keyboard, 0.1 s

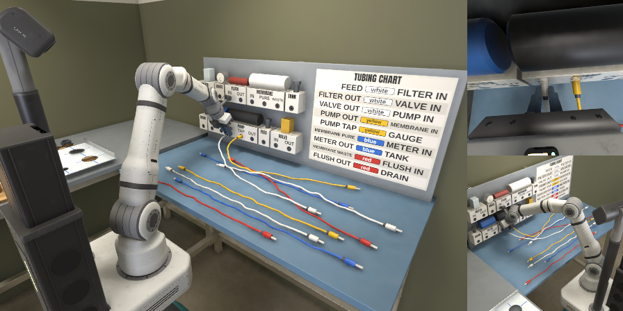R -37 438 1270, 34 85 40, 76 0 -65, 13. Camera 531, -1 40 92, 100 2 0

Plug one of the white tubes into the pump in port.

> x13
